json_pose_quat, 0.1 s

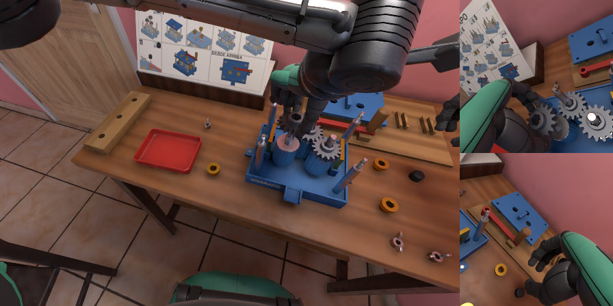R 416 -346 993, 0 0 -100, 100 4 0, 18, tips 15 30 124, 24 64 125, 6 63 125, -10 40 66, -21 39 60. L 425 -79 991, 1 0 -100, -98 -18 -1, 44, tips 15 -16 124, 24 -75 125, 6 -76 125, -10 -42 56, -22 -42 50. Base. Head 6 46. Camera 142 9 1265, 58 8 -81, 11 -99 -2
{"right": {"position": [0.416, -0.346, 0.993], "rotation": [0.000, -0.693, -0.721, -0.003], "gripper": 0.018, "thumb": [0.015, 0.030, 0.124], "index": [0.024, 0.064, 0.125], "middle": [0.006, 0.063, 0.125], "ring": [-0.010, 0.040, 0.066], "little": [-0.021, 0.039, 0.060]}, "left": {"position": [0.425, -0.079, 0.991], "rotation": [0.004, -0.767, 0.641, -0.005], "gripper": 0.044, "thumb": [0.015, -0.016, 0.124], "index": [0.024, -0.075, 0.125], "middle": [0.006, -0.076, 0.125], "ring": [-0.010, -0.042, 0.056], "little": [-0.022, -0.042, 0.050]}, "base": [0.000, 0.000, 0.000], "head": [0.111, 0.804]}

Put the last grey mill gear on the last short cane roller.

{"right": {"position": [0.416, -0.345, 0.993], "thumb": [0.014, 0.030, 0.124], "index": [0.023, 0.063, 0.125], "little": [-0.022, 0.039, 0.059]}, "left": {"position": [0.425, -0.080, 0.983], "rotation": [0.007, -0.762, 0.648, -0.001], "gripper": 0.030, "thumb": [0.016, -0.034, 0.121], "index": [0.023, -0.066, 0.123], "middle": [0.006, -0.067, 0.123], "ring": [-0.011, -0.042, 0.057]}}
